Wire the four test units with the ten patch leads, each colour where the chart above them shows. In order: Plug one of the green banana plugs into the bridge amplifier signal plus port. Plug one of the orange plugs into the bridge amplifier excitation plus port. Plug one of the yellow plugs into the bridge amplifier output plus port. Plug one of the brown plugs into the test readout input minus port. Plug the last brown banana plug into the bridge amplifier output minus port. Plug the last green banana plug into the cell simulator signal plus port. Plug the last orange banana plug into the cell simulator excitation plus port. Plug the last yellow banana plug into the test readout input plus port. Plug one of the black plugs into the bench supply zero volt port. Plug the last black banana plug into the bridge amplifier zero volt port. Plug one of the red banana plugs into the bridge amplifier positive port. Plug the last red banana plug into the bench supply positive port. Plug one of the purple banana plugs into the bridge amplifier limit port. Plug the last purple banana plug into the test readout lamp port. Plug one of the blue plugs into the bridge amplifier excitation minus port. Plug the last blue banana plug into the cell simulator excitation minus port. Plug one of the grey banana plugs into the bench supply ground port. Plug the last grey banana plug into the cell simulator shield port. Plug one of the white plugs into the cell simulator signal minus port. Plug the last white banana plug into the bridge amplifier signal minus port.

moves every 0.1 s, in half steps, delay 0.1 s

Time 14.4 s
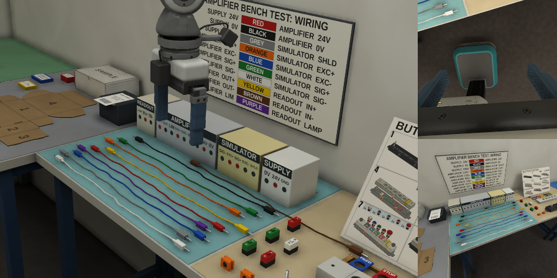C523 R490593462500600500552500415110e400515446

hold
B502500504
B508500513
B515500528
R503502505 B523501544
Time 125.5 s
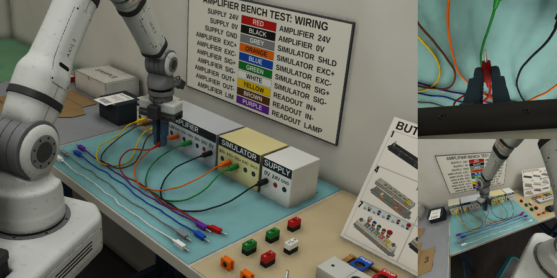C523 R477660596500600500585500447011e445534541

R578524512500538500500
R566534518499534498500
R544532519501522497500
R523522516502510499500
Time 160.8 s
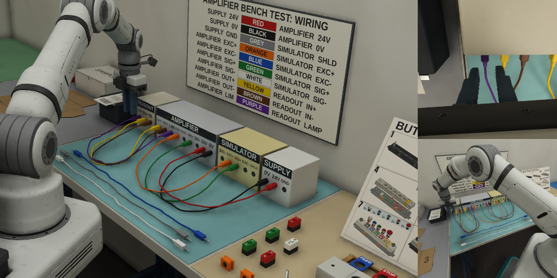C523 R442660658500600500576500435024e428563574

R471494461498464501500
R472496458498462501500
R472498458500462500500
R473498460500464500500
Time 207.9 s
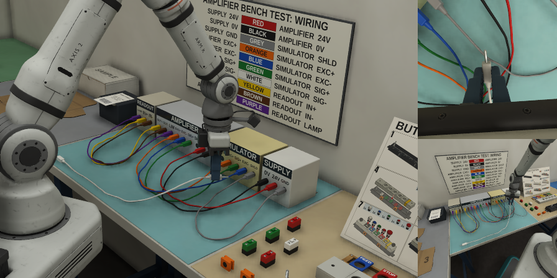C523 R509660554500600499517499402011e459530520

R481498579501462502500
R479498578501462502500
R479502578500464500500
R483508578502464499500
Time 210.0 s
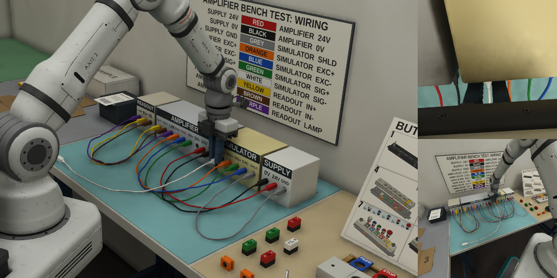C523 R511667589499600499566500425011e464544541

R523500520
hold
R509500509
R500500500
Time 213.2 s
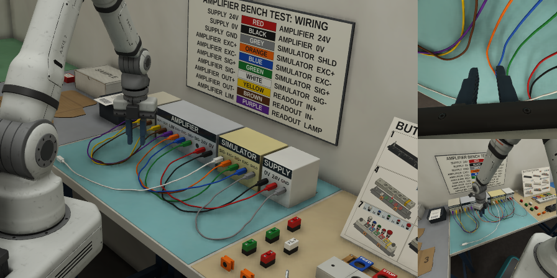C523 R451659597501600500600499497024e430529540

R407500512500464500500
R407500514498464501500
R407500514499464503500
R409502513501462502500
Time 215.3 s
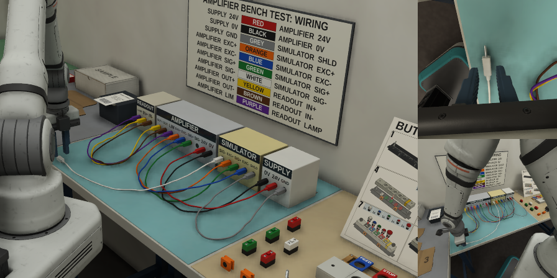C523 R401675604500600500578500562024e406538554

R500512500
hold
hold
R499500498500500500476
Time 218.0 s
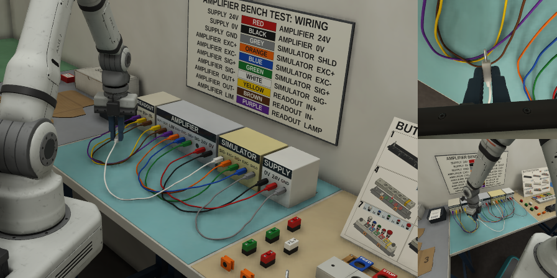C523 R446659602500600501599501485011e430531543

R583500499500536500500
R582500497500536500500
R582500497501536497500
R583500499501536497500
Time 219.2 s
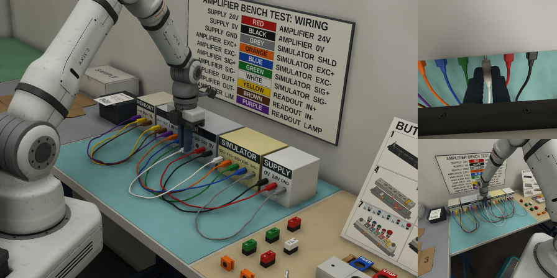C523 R490668606501600501566500425011e452544549

hold
R503498503
R507496506
R510498508
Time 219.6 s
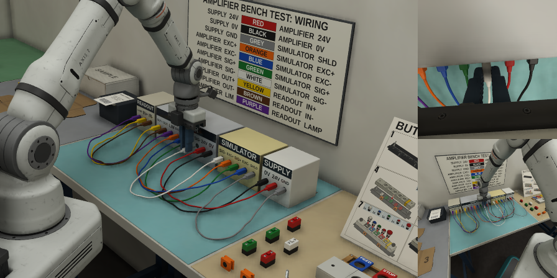C523 R491667607501600501566500425011e453544549

R514498511
R515500513
R519500518
R520500519
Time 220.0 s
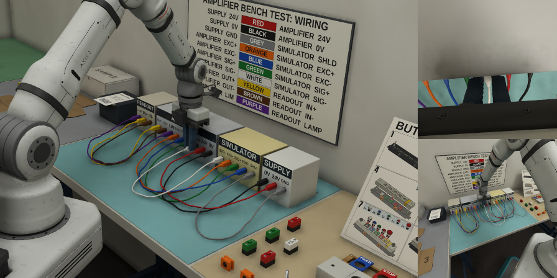C523 R494667609501600501566500425011e454546551

R523502520
R523502520
hold
R509502509
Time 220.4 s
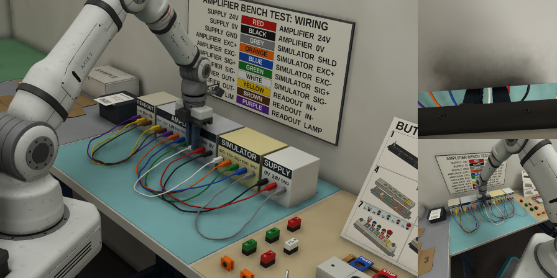C523 R495667610500600500566500425011e456548552

R501502502
R499502498
hold
hold
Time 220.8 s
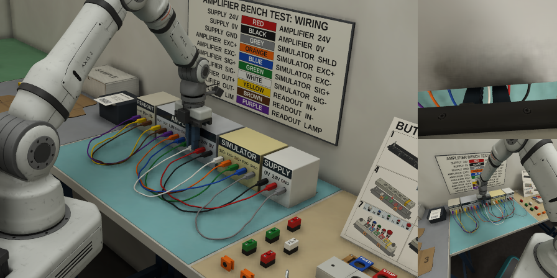C523 R495667610501600501566500425011e455547551

R500500500500500500510
R500500500500500500509
hold
hold
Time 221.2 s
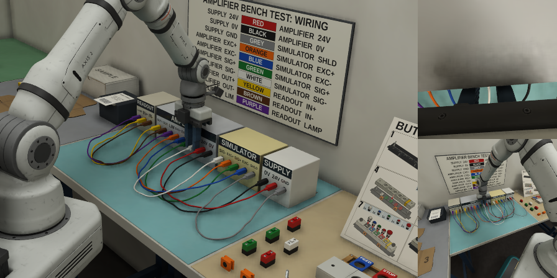C523 R495667610501600501566500425020e455547551

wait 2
R499484498
R497466497
R482448484
R465436468500500500525
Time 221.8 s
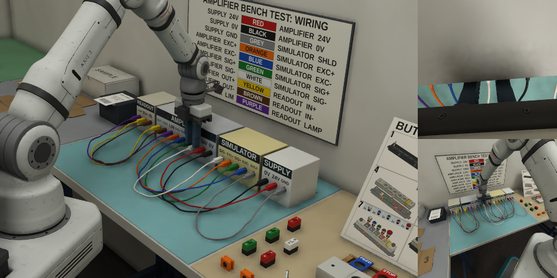C523 R494663609501600501566500425020e452543548

R447436452
R436444441
R436452441
R444458449
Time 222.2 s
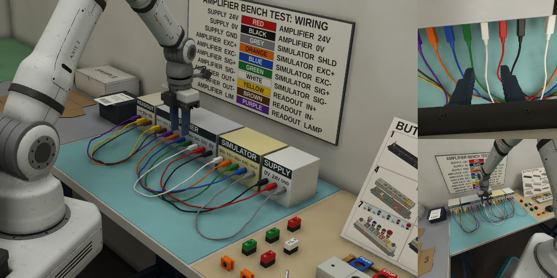C523 R482649599502600502566500425044e442530535

R458470462
R476482476
R489492490
hold
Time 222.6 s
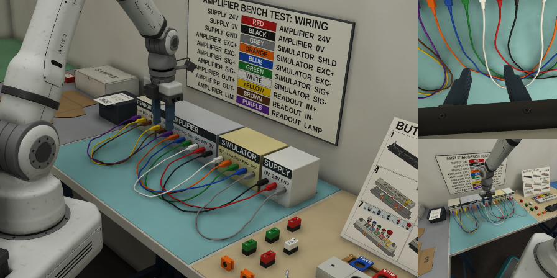C523 R474644592502600502566500425045e437525529

hold
hold
hold
hold
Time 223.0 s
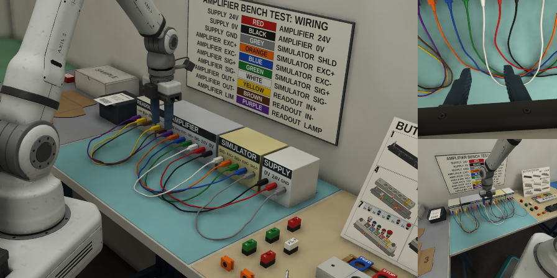C523 R474644592501600501566500425045e437525529

hold
hold
hold
hold
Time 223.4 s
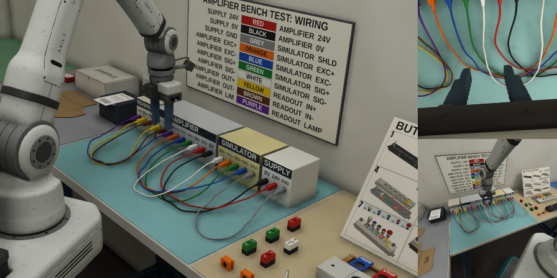C523 R474644592501600501566500425045e437525529

done
